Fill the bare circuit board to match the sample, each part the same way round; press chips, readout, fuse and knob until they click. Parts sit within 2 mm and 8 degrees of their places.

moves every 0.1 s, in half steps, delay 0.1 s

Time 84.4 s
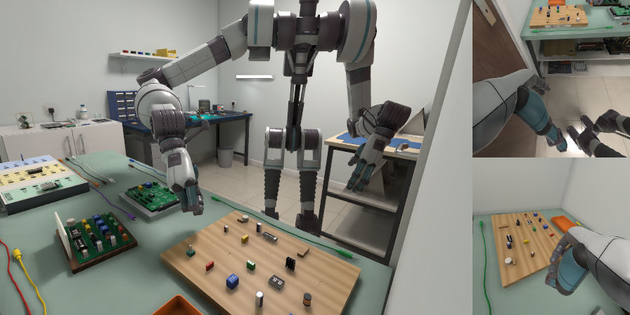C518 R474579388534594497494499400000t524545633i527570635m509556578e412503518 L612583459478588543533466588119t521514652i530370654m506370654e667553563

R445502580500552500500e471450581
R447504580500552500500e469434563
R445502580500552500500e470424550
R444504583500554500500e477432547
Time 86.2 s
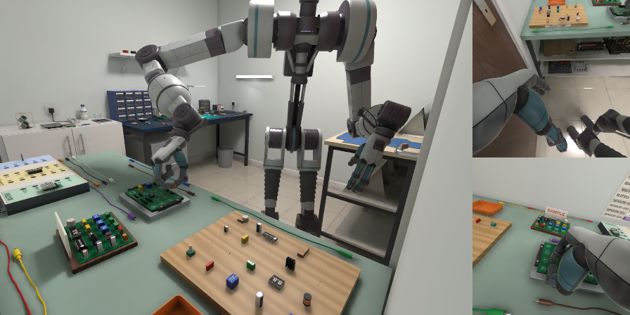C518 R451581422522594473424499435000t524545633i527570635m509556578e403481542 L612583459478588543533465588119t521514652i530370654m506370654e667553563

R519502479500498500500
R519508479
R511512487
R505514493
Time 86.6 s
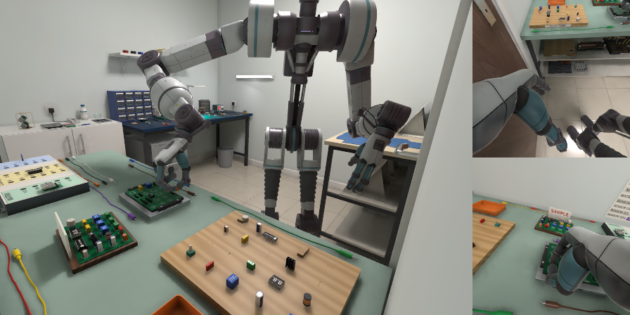C518 R454583419522594474425500434000t524545633i527570635m509556578e405488541 L612583459478588543533465588119t521514652i530370654m506370654e667553563

R504514495
R501512498
R500510500
R500506500
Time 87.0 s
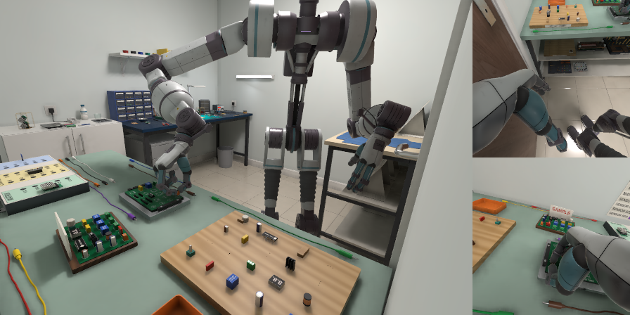C518 R454585418522594474425499434000t524545633i527570635m509556578e406491541 L612583459478588543533465588119t521514652i530370654m506370654e667553563

R500506500
R500506500
R500506500
hold
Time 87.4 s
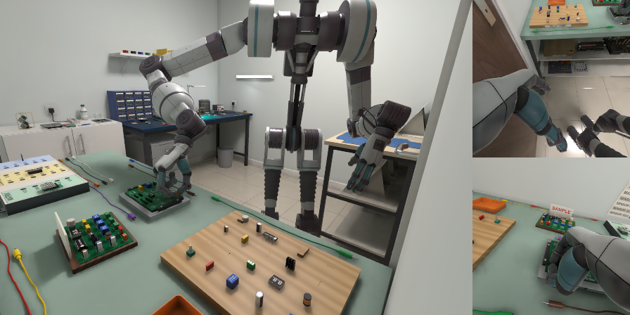C518 R454587418522594474425499434000t524545633i527570635m509556578e407492542 L612583459478588543533465588119t521514652i530370654m506370654e667553563

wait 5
R502498501
hold
hold
hold
R500502500
R498504499
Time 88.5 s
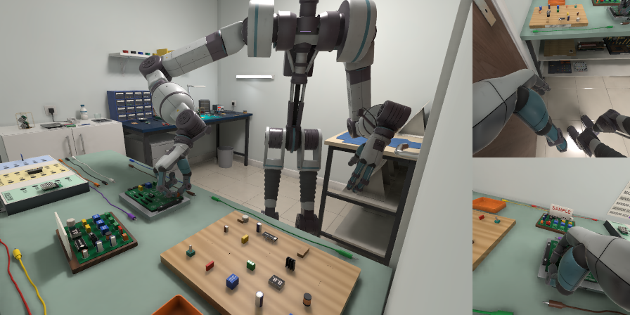C518 R454587418522594474425499434000t524545633i527570635m509556578e407492542 L612583459478588543533465588119t521514652i530370654m506370654e667553563

hold
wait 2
R500502500t501505498i501495497
R502502501t500499500i500499500
Ri500501500
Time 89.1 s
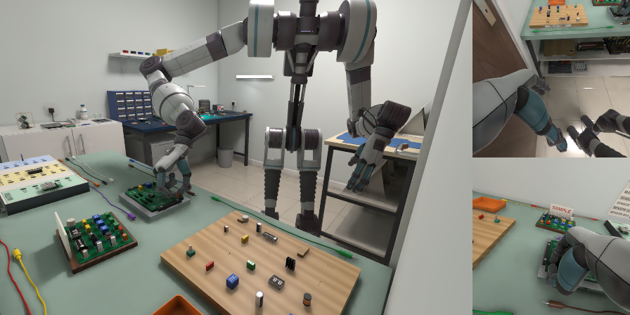C518 R454587418522594474425499434000t524545633i527570635m509556578e407493542 L612583459478588543533465588119t521514652i530370654m506370654e667553563

Rt500499500
Rt500499500i500502500
Rt500498500
Rt500496500i499503500
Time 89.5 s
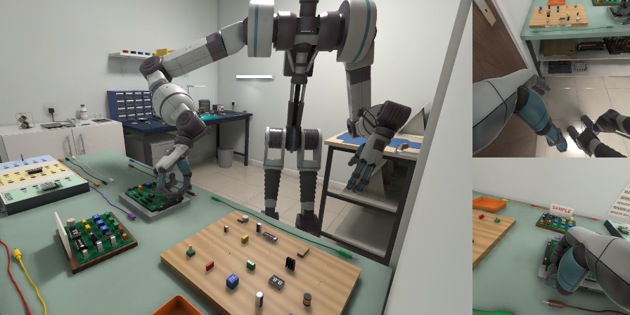C518 R454587418522594474425499434000t524544633i527572635m509556578e407493542 L612583459478588543533465588119t521514652i530370654m506370654e667553563

Rt500498500m500500501
R501498498i500502500m500499506
R501492498i500501500m500498509
R500482500m500498509
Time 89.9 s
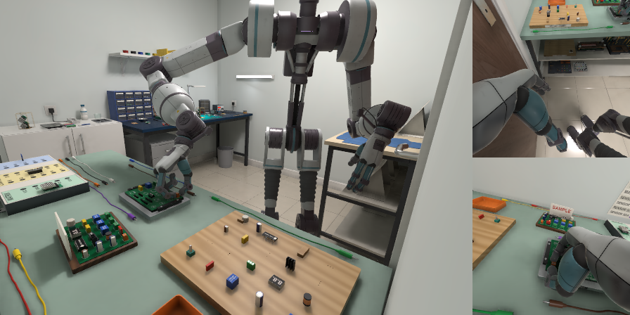C518 R454587418522594474425499434003t524541633i527574635m509555582e407493542 L612583459478588543533465588119t521514652i530370654m506370654e667553563

R500472500t500499500i500502500m500500507
R508468495t500497500i499503500m500500505e492480488
R521468485e498498484
R542476469m500500502e512538479
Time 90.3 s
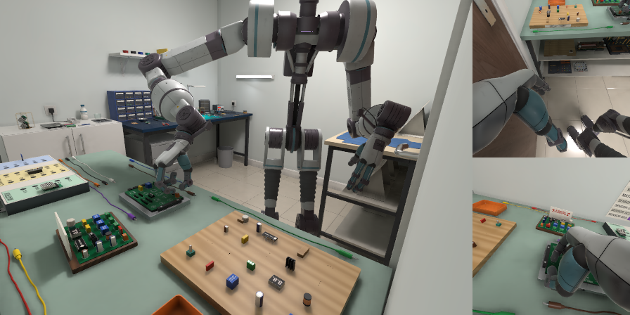C518 R455582417522594473425499434006t524540633i526577635m509554591e406490540 L612583459478588543533465588119t521514652i530370654m506370654e667553563

R564486452503498499500i500501500e531580471
R586498439e547610456
R598498429500496500500
R606498425
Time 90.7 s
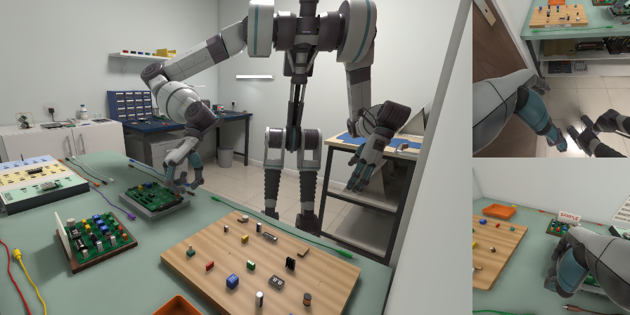C518 R469579407523594475425501433008t524538633i526578636m509554593e414509531 L612583459478588543533465588119t521514652i530370654m506370654e667553563

R605500423500498500500
R605500423500498500500e576592416
R604500425500496500500e577576412
R604498425e580568411
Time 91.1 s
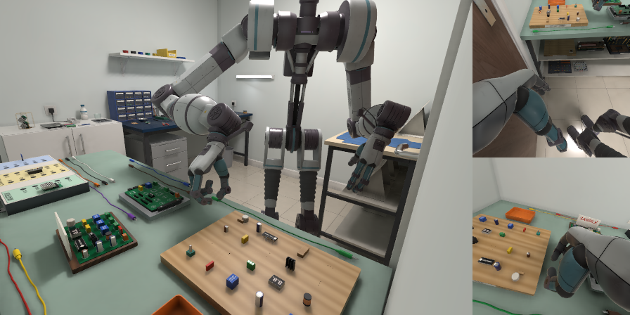C518 R491579392524594475427501432008t524538633i526578636m509554593e430529514 L612583459478588543533465588119t521514652i530370654m506370654e667553563

R604498427498498499500e583560414
R591502437498498499500
R574502447
R553506463500498500500
